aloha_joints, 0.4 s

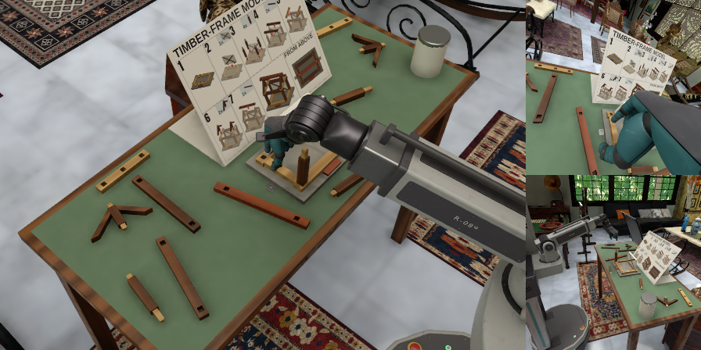R joints -3 106 51 -21 -79 55, 658 -19 224, 8 15 -99, 65 -76 -7, 21, tips 15 19 122, 15 75 123, 6 36 87, -8 32 78, -18 32 70. Torso joints 697. Base. Camera 311 738 1188, 27 -57 -78, -90 -44 0
[-0.047, 1.847, 0.051, -0.370, -1.375, 0.952, 0.23, 0.015, 0.019, 0.122, 0.015, 0.075, 0.123, 0.006, 0.036, 0.087, -0.008, 0.032, 0.078, -0.018, 0.032, 0.070, 0.697, 0.000, 0.000, 0.000]

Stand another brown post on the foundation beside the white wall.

[-0.105, 1.846, 0.064, -0.278, -1.307, 0.702, 0.22, 0.015, 0.019, 0.122, 0.015, 0.075, 0.123, 0.006, 0.036, 0.087, -0.008, 0.032, 0.078, -0.018, 0.033, 0.070, 0.697, 0.000, 0.000, 0.000]
